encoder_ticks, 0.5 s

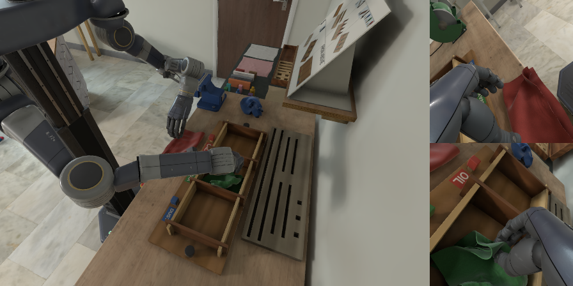R joints 9 71 -88 45 108 -58 -64, 569 36 70, -1 -1 -100, 3 100 -1, 1, tips 15 43 122, 21 59 125, 4 60 124, -13 55 122, -28 57 109. L joints 68 45 -83 114 80 -91 -54, 334 131 133, -1 0 -100, 9 100 0, 75, tips 15 -2 125, 21 -92 125, 4 -92 125, -12 -93 122, -27 -93 108. Torso joints 695. Base. Camera 684 -404 720, -23 64 -74, 94 35 1
2145,2853,1052,2557,3276,1389,1321,1,15,43,122,21,59,125,4,60,124,-13,55,122,-28,57,109,2823,2556,1099,3343,2959,1017,1436,75,15,-2,125,21,-92,125,4,-92,125,-12,-93,122,-27,-93,108,695,0,0,2048

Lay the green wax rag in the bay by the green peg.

2143,2851,1052,2557,3274,1393,1323,0,17,55,117,20,50,122,4,57,123,-13,56,122,-28,57,109,2823,2557,1099,3343,2959,1017,1436,76,15,-1,125,21,-92,125,4,-92,125,-12,-93,122,-27,-93,108,695,0,0,2048
